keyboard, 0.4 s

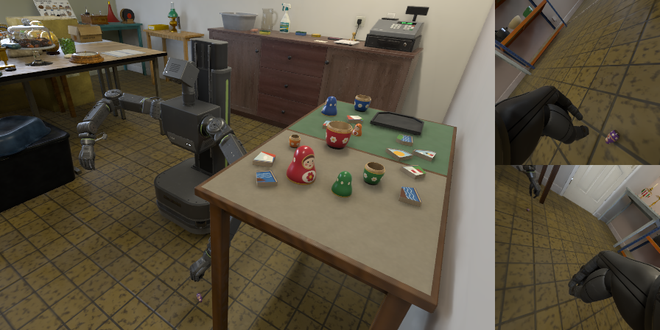R -749 795 1247, 0 100 0, 20 0 -98, 0, tips 12 36 104, 18 43 105, 3 42 105, -10 42 103, -23 44 92. L -162 1058 815, 0 100 -1, 89 0 46, 5, tips 12 -27 105, 13 -52 106, 5 -37 63, -8 -34 56, -18 -33 50. Base. Camera 1205, 2 51 86, 100 -5 0

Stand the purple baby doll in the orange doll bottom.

L> z8 thumb 0 9 2 index 0 -10 2 middle 0 0 8
